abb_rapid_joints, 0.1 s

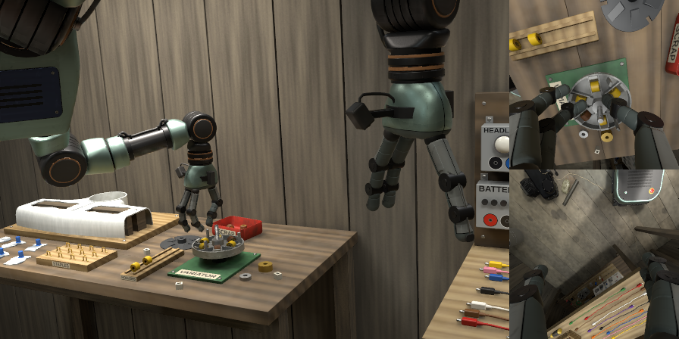R joints -30 130 108 -60 50 108, 447 -431 1121, 0 0 -100, 0 100 0, 126, tips 0 -75 146, 12 74 147, -12 74 147. L joints 6 26 95 25 -103 -155, 441 389 901, -4 3 -100, 92 39 -2, 31, tips 0 19 145, 12 -41 146, -12 -17 147. Torso joints 836. Base. Camera 28 -981 1323, 37 91 -21, 92 -39 -7
T_ROB_R: MoveAbsJ [-29.9,129.9,107.9,-60.5,49.7,108.0], vmax, fine, tool0;
T_ROB_R: g_MoveTo 126.1;
T_ROB_R: Set_thumb [0.0,-74.9,145.6];
T_ROB_R: Set_index [11.5,73.6,146.7];
T_ROB_R: Set_middle [-11.5,73.6,146.7];
T_ROB_L: MoveAbsJ [6.3,26.5,95.0,25.1,-102.7,-155.0], vmax, fine, tool0;
T_ROB_L: g_MoveTo 31.3;
T_ROB_L: Set_thumb [0.0,19.2,145.1];
T_ROB_L: Set_index [11.5,-41.1,146.2];
T_ROB_L: Set_middle [-11.5,-17.3,146.8];
Set_torso [836.3];
Set_base [0.0,0.0,0.0];

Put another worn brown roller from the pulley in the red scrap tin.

T_ROB_L: MoveAbsJ [6.7,25.3,95.5,25.2,-103.6,-133.1], vmax, fine, tool0;
T_ROB_L: g_MoveTo 31.4;
T_ROB_L: Set_thumb [0.0,19.1,145.2];
T_ROB_L: Set_index [11.5,-41.4,146.3];
T_ROB_L: Set_middle [-11.5,-17.5,146.7];
